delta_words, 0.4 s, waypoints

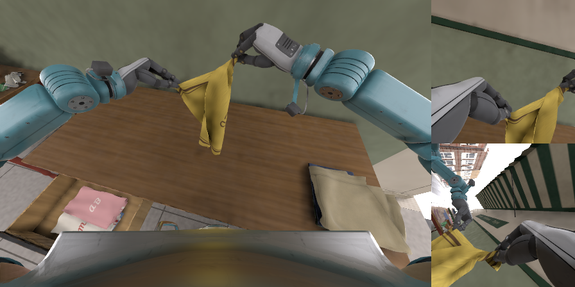R 58 167 387, -55 48 68, -61 -79 6, 0, tips 18 41 125, 22 53 126, 3 44 122. L -118 239 381, 84 52 17, 8 19 -98, 0, tips 14 -43 124, 22 -48 125, 4 -46 125. Base. Head 0 55. Camera 1441, 0 82 57, 100 0 0

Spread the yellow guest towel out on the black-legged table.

R right 8 up 1 near 2 tipaway 8t503541477i495470484m502495496 L right 2 up 15 tipaway 3 ccw 3 tipleft 11t506464480i496525486m501512493 B500500500
